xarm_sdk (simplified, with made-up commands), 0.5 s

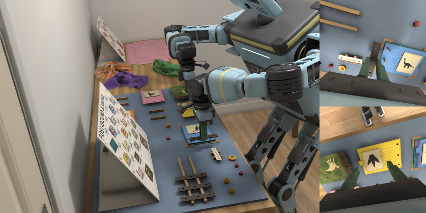R 366 -219 83, 0 0 -100, 31 95 0, 80. L 490 101 65, 0 0 -100, -30 -95 0, 19. Base. Camera 1072 1084 763, -35 -83 -44, -90 43 -9
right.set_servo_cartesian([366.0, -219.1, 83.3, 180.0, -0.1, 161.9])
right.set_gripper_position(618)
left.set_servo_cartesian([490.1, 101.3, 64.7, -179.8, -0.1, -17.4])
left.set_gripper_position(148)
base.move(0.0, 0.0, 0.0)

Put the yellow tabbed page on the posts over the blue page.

right.set_servo_cartesian([365.9, -219.3, 40.7, 179.6, 0.5, 161.9])
left.set_servo_cartesian([478.2, 64.1, 61.2, -179.7, -0.1, -17.5])
left.set_gripper_position(78)
base.move(-0.1, 0.1, 0.0)
